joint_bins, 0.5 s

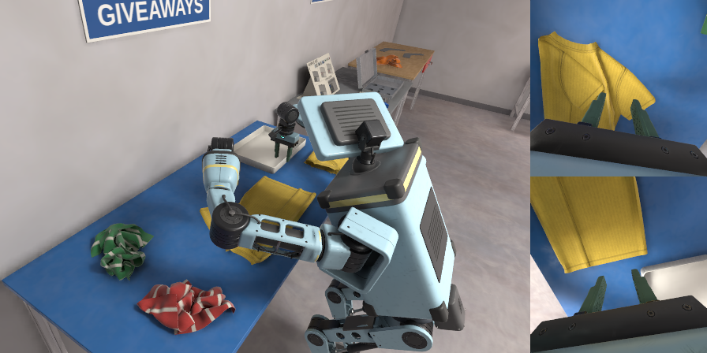R joints 137 43 -88 100 101 -99 -32, 522 -217 950, 0 -1 -100, 100 1 0, 45. L joints 132 33 -84 88 97 -102 -33, 563 174 943, 0 1 -100, 100 1 0, 45. Torso joints 308. Base. Camera 0 958 1694, 38 -74 -56, -86 -50 8

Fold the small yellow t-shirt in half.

125 124 127 119 125 129 123 98 126 120 127 114 124 130 121 103 128 128 128 128
